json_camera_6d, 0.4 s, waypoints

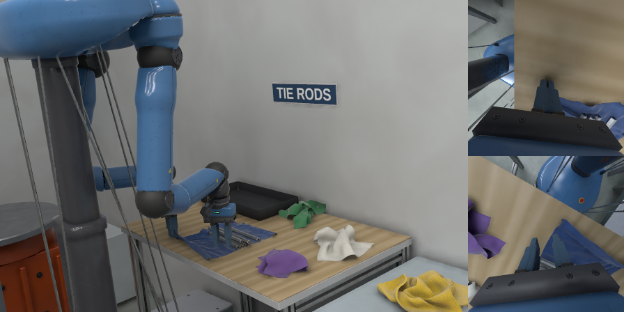R -35 271 1713, 9 97 23, -96 3 27, 28. L -217 273 1937, 10 97 22, 80 -21 57, 2. Base. Camera 1544, -9 -97 -22
{"right": {"position": [-0.035, 0.271, 1.713], "rotation": [-0.252, 0.243, -0.937, -0.963, 0.027, 0.267], "gripper": 0.028}, "left": {"position": [-0.217, 0.273, 1.937], "rotation": [-0.595, -0.120, 0.795, 0.798, -0.207, 0.566], "gripper": 0.002}, "base": [0.000, 0.000, 0.000]}

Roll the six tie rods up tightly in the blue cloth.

{"right": {"position": [-0.011, 0.263, 1.716], "rotation": [0.031, 0.281, -0.959, -0.997, 0.076, -0.010], "gripper": 0.041}, "left": {"position": [-0.217, 0.273, 1.937], "rotation": [-0.594, -0.113, 0.796, 0.798, -0.204, 0.567], "gripper": 0.004}, "base": [0.000, 0.000, 0.000]}
